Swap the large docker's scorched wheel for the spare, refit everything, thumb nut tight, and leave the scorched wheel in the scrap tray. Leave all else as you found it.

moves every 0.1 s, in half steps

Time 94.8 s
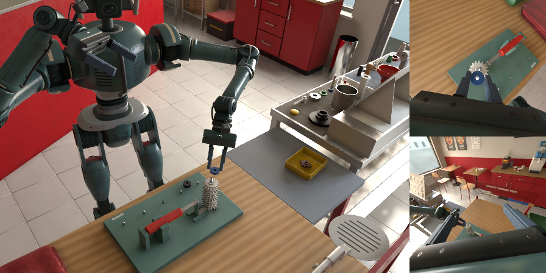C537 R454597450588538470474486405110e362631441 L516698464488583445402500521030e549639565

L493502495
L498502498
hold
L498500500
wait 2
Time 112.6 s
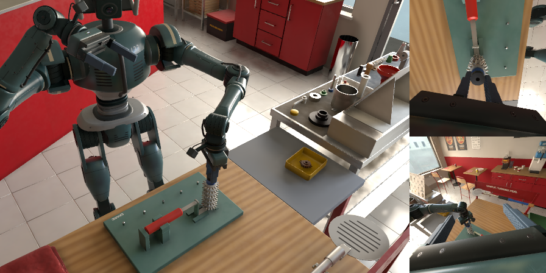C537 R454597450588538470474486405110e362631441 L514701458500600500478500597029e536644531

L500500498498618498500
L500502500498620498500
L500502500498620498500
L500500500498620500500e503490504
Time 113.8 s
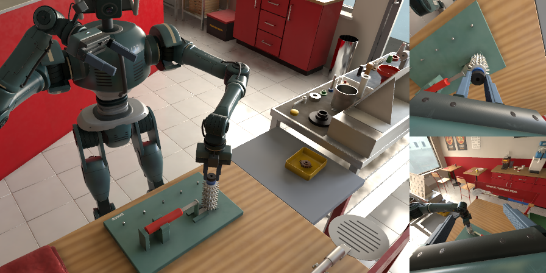C537 R454597450588538470474486405110e362631441 L514701458500600500600500492029e536642531

L500500500500494500510
L500500500500480500509
L500500500500442500500
L500500500500404502500
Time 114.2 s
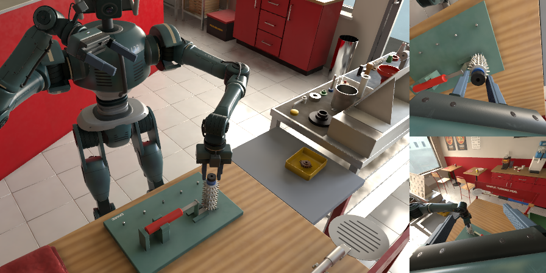C537 R454597450588538470474486405110e362631441 L514701458500600500599500514038e536642531

L500500500500388502500
L500500500502384502500
L500500500502384502500
L500500500502382502500
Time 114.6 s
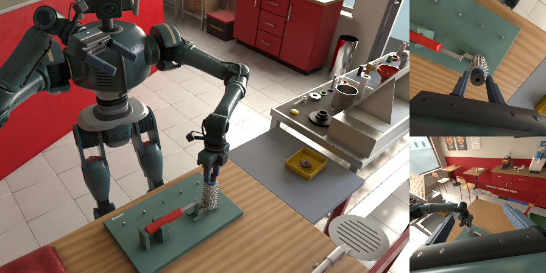C537 R454597450588538470474486405110e362631441 L514701458500600500554500584038e536643531

L500500500500382502500
L500500500500382502500
L500500500502384502500
L500500500502384502500
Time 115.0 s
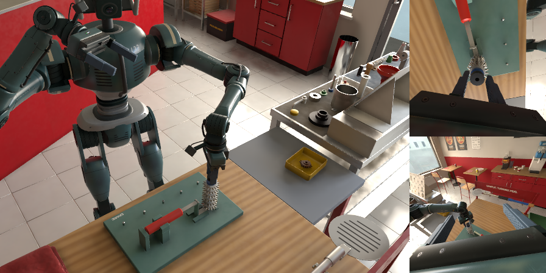C537 R454597450588538470474486405110e362631441 L514701458500600500469500595038e536644531

L500500500502382502500
L500500500502382500500
L500500500500384500500
L500500500500384502500
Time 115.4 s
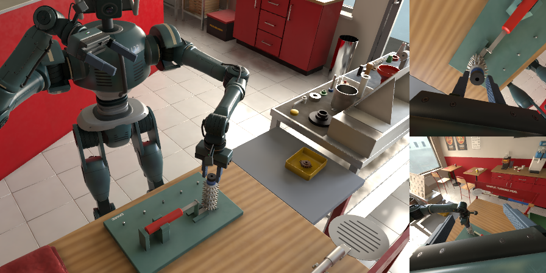C537 R454597450588538470474486405110e362631441 L514701458500600500407500536038e536645531

L500500500502384502500
L500500500502382502500e500496500
L500500500500382502500
L500500500500384502500
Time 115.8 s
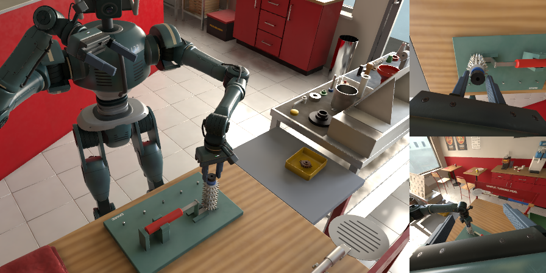C537 R454597450588538470474486405110e362631441 L514701458500600500413500450038e536645531

L500502500502384502500
L500500500502384502500
L500500500502382502500
L500500500502390500487
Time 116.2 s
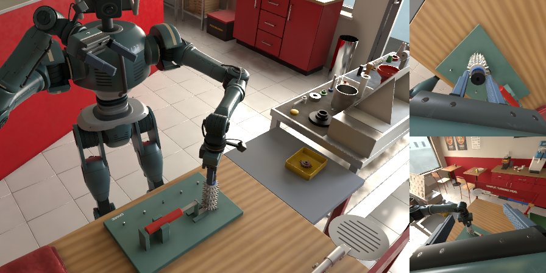C537 R454597450588538470474486405110e362631441 L514701458500600500483500401038e536647531

L500500500502430500500
L500500500500482500500
L500500500500544500500
L500500500498594500500
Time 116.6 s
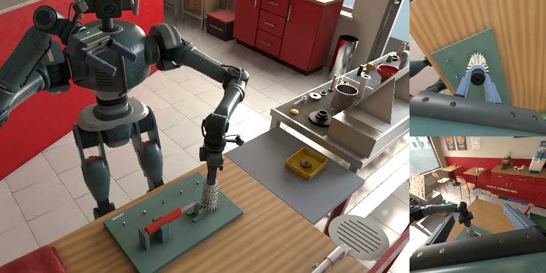C537 R454597450588538470474486405110e362631441 L514701458500600500499500400029e535647531

L500500500498616498495
L500500500498620498500
L502500500498618498500
L502500498498618498500
